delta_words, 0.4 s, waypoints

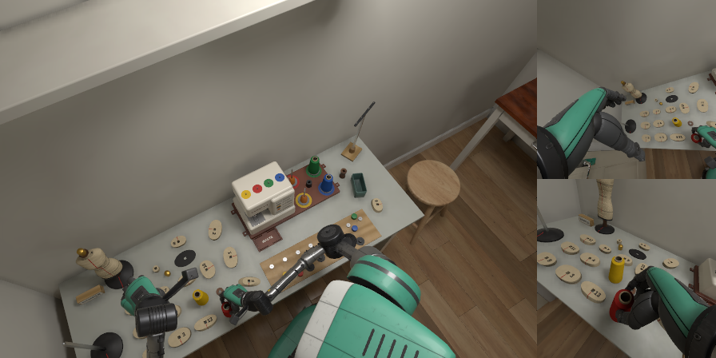R -207 1396 217, -31 91 -28, -67 -1 74, 22, tips 14 20 124, 15 71 125, 6 44 69, -10 40 61, -21 40 56. L -306 890 163, 0 100 0, 78 0 -63, 96, tips 15 12 123, 21 -106 124, 4 -106 125, -13 -107 122, -28 -104 102. Base. Camera 1507, -3 88 48, 100 4 0

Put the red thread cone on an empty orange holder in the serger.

R right 8 up 87 away 37 tipaway 0 close 15t502520495i503481495m500500495r500501495l500501497 L right 0 B500499500
